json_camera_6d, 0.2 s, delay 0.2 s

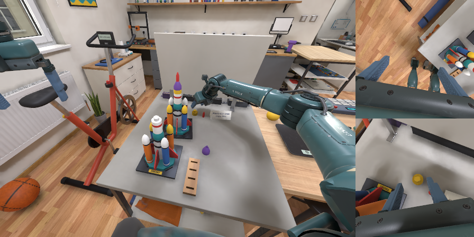R 110 -77 753, -27 35 90, 88 -28 37, 54. L -346 -46 324, 0 79 62, 95 -19 24, 110. Base. Camera 487, 0 -79 -62
{"right": {"position": [0.110, -0.077, 0.753], "rotation": [-0.386, -0.893, 0.232, 0.883, -0.284, 0.374], "gripper": 0.054}, "left": {"position": [-0.346, -0.046, 0.324], "rotation": [-0.303, -0.587, 0.751, 0.953, -0.186, 0.239], "gripper": 0.110}, "base": [0.000, 0.000, 0.000]}

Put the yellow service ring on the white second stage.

{"right": {"position": [0.103, -0.070, 0.783], "rotation": [-0.368, -0.904, 0.220, 0.892, -0.276, 0.357], "gripper": 0.054}, "left": {"position": [-0.346, -0.046, 0.324], "rotation": [-0.303, -0.586, 0.751, 0.953, -0.187, 0.239], "gripper": 0.110}, "base": [0.000, 0.000, 0.000]}
